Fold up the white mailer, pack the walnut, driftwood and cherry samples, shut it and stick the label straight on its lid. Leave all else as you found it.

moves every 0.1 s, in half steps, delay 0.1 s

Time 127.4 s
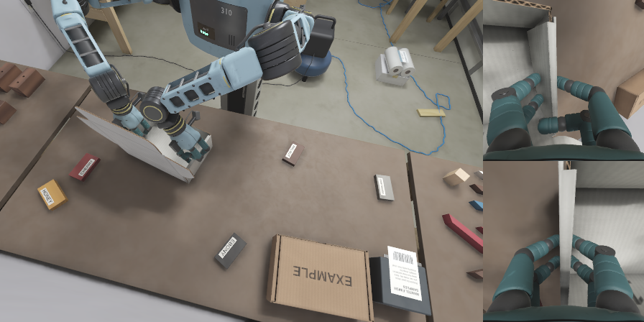C564 R419667353500600499591500459005t519491630i519512631m481511631r481490630e384590418 L478657325542588479580453463017t519493621i519460632m481460632r481479584e522575347

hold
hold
L499510507500498491500
L497512508497498488500
L493516510496498486500
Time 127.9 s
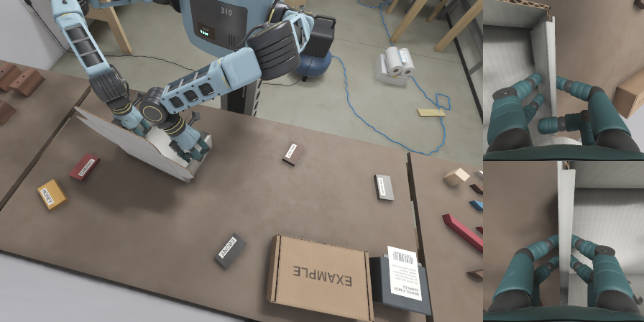C564 R419667353500600499591500458005t519490631i519511631m481511631r481489630e384590418 L478657325544587478579450463014t519491620i519461632m481462632r481479584e521575347

L492518508495496485500
L492522508497496484500
L492524508496496486500
L494522507499498492500
L498522505502498499500
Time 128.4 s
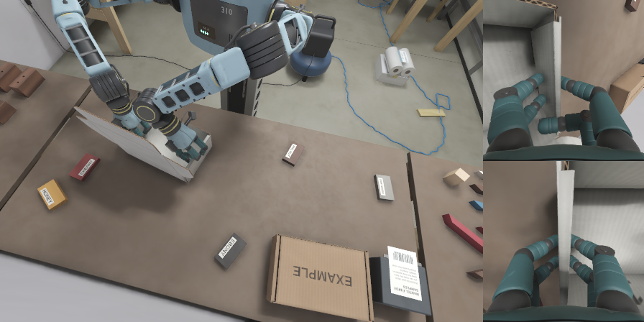C564 R419667353500600499591500458005t519490631i519511631m481511631r481489630e384590417 L477657326551583475575444465015t519496622i519465632m481465631r481479584e516577349

L502520504503496503500
L504520505504496505500
L503518503505496506500
L503518503505498506500
Rm500488495r500504499 L503518503505498506500
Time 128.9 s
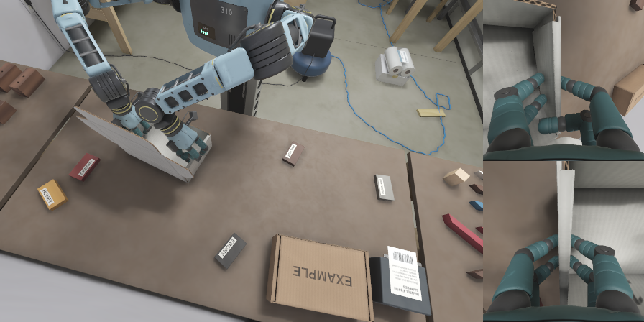C564 R419667353500600499591500458005t519490631i519511631m481511631r481489630e384590417 L477658325546586478578449464014t519495621i519465632m481466631r481479584e519576348

L504516505505496506500
L506516504505496506500
L506516504505496506500
L503514503505498506500
L503514503504498505500
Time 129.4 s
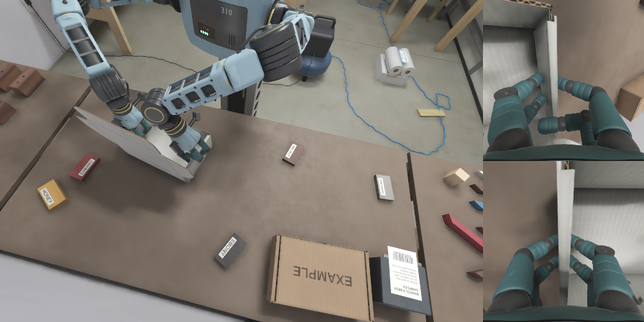C564 R419667353500600499591500459005t519490631i519511631m481510631r481489630e384590418 L478658325539590481582456462012t519492620i519464632m481464631r481479584e524575346

L503514503503498503500
hold
hold
hold
L498516505493496479500
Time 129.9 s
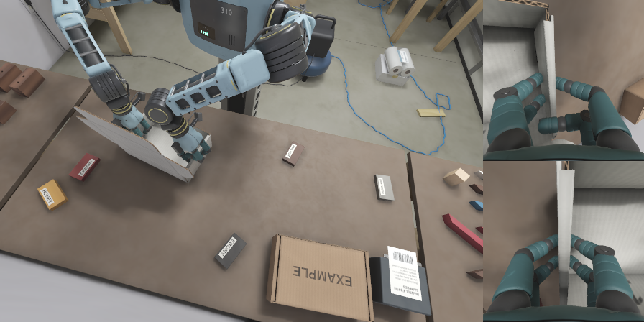C564 R419667353500600499591500459005t519490631i519511631m481510631r481489630e384590418 L478658325537591482583459461012t519491619i519463632m481464632r481479584e526575345

L496520506486496463500
L495526509486496464500
L499534507
L502540504
L505546502
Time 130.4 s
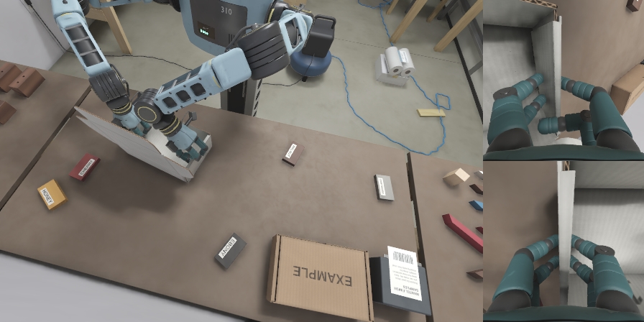C564 R419667353500600499591500459005t519490631i519511631m481511631r481489630e384590417 L477658326550583476576445465014t519495621i519465631m481466631r481479584e517577348

L505544502499498494500
hold
R499502498500500500500 L499502498500500500500
hold
hold
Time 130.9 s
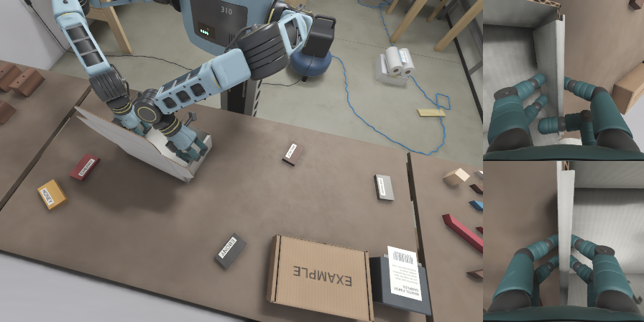C564 R419667353500600499591500459005t519490631i519511631m481510631r481489631e384590417 L477658325548584476576446463013t519495622i519466631m481467631r481479584e517577348

Li500510499m500508500
Li500511499m500509500
Lt500497498i500506499m500506500
Lt500522510i500510499m500509500
Lt500524509
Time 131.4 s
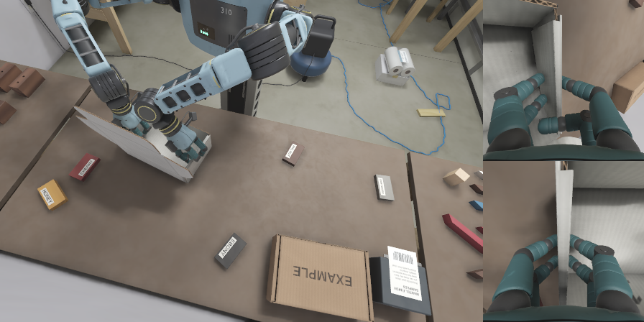C564 R419667353500600499591500459005t519489631i519510631m481510631r481489631e384590418 L476658325548584475576446464016t519499625i519467631m481468631r481479584e517577348

L503508501t500526508
Lt500520501
Lt500514499
Lt500506499m500507500
Li500507499
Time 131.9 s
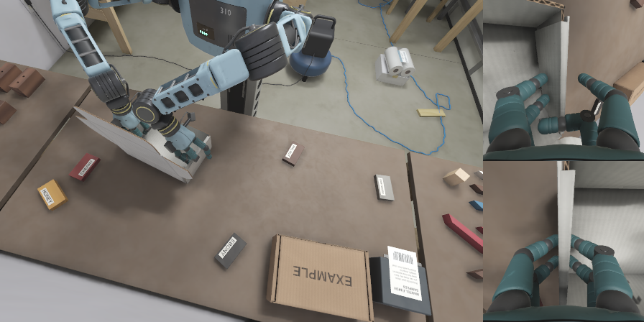C564 R419667352500600499591500459005t519490631i519511631m481510631r481489631e384590418 L475659325549584475576445465044t519530631i519470631m481470632r481479584e516577349

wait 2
L507510501503498497500
L507514501501496493500
L510518502500494491500
L510522502500494491500
L512526501503494492500t500499500
L513530501i500505500
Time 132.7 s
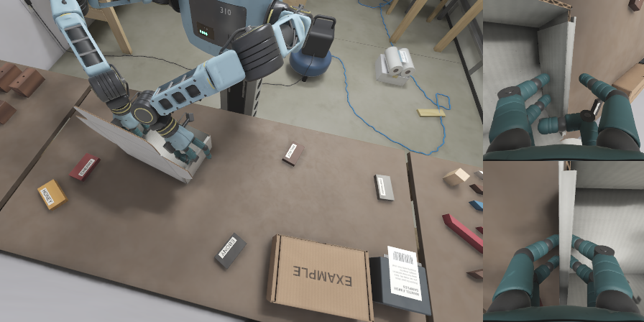C564 R419667353500600499591499459005t519490631i519511631m481510631r481489631e384590417 L475660325552582475575443467040t519530631i519474631m481474631r481479584e514579349

L515534500i500503500
L517536499i500502500
L519534498
Lr500499501
hold
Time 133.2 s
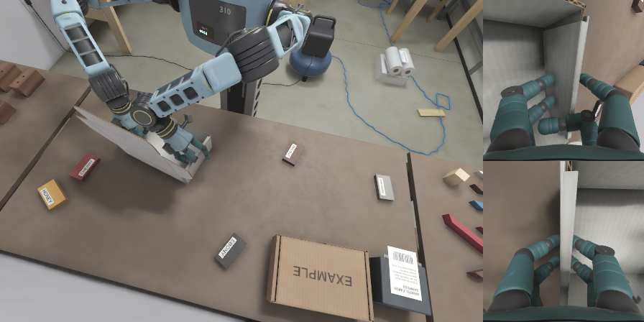C564 R419667353500600498591499458005t519490631i519511632m481511631r481489631e384590417 L474662326552582475575443468033t519529631i519480629m481480628r481480583e513581349

hold
hold
L521522497508498503500
L519516498511498510500
L519510498514498516500
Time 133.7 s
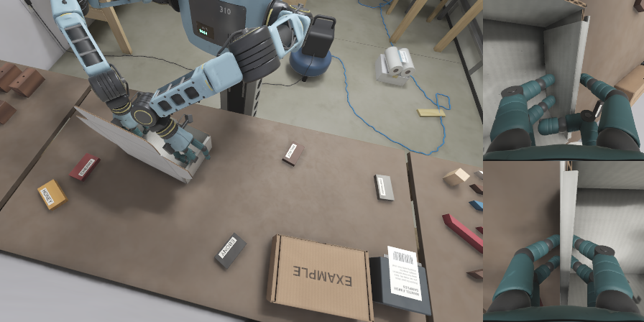C564 R419667353500600498591499459005t519490631i519511631m481510631r481489631e384590417 L474662326549584476577446467033t519529631i519480629m481480628r481479582e515580348

L517506499514498518500
L515502500515498519500
L512500501515498519500r500502504
L510504502514498516500
L510512502509498511500m500502501r500501501
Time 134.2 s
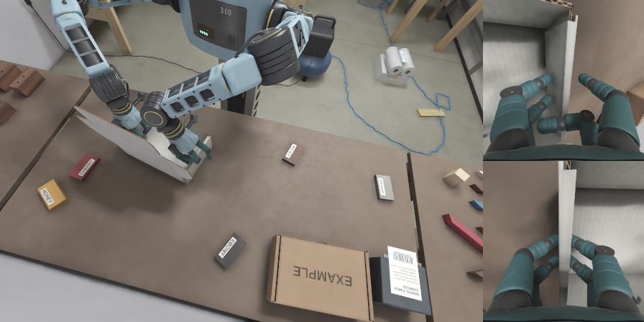C564 R419667353500600499591500459005t519490631i519511631m481510631r481489631e384590417 L475661325535592484584461463037t519529631i519476630m481475631r481479585e524577345

L510518502507500506500m500503500r500500499
L510526502
L510530502r500499500
L512534501
L512534501r500499505
